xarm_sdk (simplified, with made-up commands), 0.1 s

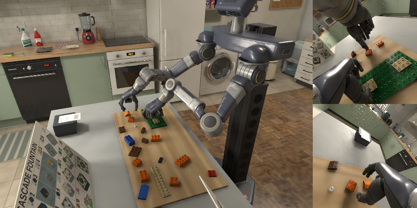R 604 -121 83, -1 0 -100, 91 -41 -1, 54, tips 15 12 124, 24 82 125, 6 82 125, -10 40 66, -21 39 60. L 487 -44 41, -3 -12 -99, -100 7 2, 32, tips 16 -14 108, 16 -79 109, 6 -44 72, -10 -41 63, -22 -40 56. Base. Camera 767 972 699, -25 -84 -47, -95 30 -3
right.set_servo_cartesian([603.5, -121.1, 82.9, -179.7, 0.3, 65.9])
right.set_gripper_position(482)
right.move_thumb(14.8, 12.2, 124.1)
right.move_index(23.9, 81.6, 125.1)
right.move_middle(6.0, 81.7, 124.8)
right.move_ring(-10.0, 40.1, 66.0)
right.move_little(-21.1, 38.8, 59.9)
left.set_servo_cartesian([487.4, -44.0, 41.0, 179.0, -7.1, -93.7])
left.set_gripper_position(284)
left.move_thumb(15.7, -14.4, 108.2)
left.move_index(15.6, -78.7, 109.3)
left.move_middle(6.3, -44.3, 71.6)
left.move_ring(-9.8, -40.8, 62.5)
left.move_little(-21.8, -40.1, 56.5)
base.move(0.0, 0.0, 0.0)

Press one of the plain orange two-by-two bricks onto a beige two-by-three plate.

right.set_servo_cartesian([606.6, -105.9, 65.1, -179.8, 0.1, 65.9])
right.set_gripper_position(486)
right.move_thumb(14.9, 12.1, 124.1)
right.move_index(23.8, 81.8, 125.1)
right.move_middle(6.0, 81.9, 124.9)
right.move_ring(-10.1, 40.6, 66.1)
right.move_little(-21.1, 38.8, 59.4)
left.set_servo_cartesian([494.2, 16.4, 49.6, 179.3, -6.0, -95.7])
left.set_gripper_position(289)
left.move_thumb(15.5, -14.7, 108.2)
left.move_index(15.6, -78.9, 109.3)
left.move_middle(6.3, -44.0, 73.5)
left.move_ring(-9.8, -41.1, 64.1)
left.move_little(-21.7, -40.0, 57.9)
base.move(-0.1, 0.1, 0.0)
